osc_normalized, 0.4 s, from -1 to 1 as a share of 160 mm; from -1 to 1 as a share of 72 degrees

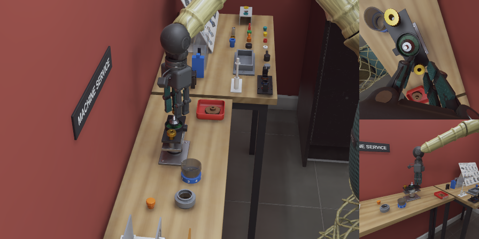R 716 -88 133, 0 -1 -100, 71 -70 1, 33. Camera 585 1256 1002, 8 -83 -56, -100 -9 -1

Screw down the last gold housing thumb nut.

[0.001, 0.007, 0.004, 0.001, 0.008, 0.670, 0.41]
